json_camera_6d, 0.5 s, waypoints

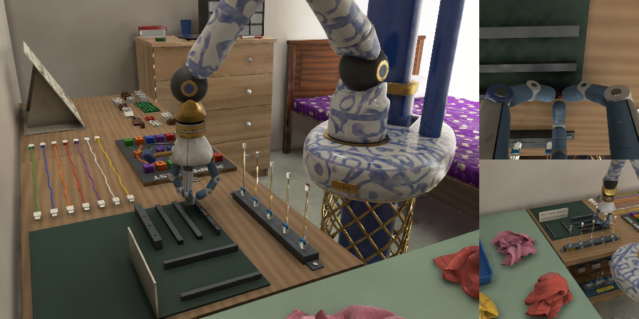R -101 88 932, -1 93 36, 9 -36 93, 12, tips 0 -14 133, 12 7 132, -12 7 133. Camera 430, 1 -93 -36
{"arm": {"position": [-0.101, 0.088, 0.932], "rotation": [-0.996, -0.038, 0.082, 0.090, -0.356, 0.930], "gripper": 0.012, "thumb": [0.000, -0.014, 0.133], "index": [0.012, 0.007, 0.132], "middle": [-0.012, 0.007, 0.133]}}

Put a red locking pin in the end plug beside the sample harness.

{"arm": {"position": [-0.101, 0.088, 0.932], "rotation": [-0.996, -0.038, 0.082, 0.090, -0.356, 0.930], "gripper": 0.001, "thumb": [0.000, -0.006, 0.133], "index": [0.006, 0.004, 0.132], "middle": [-0.005, 0.003, 0.133]}}
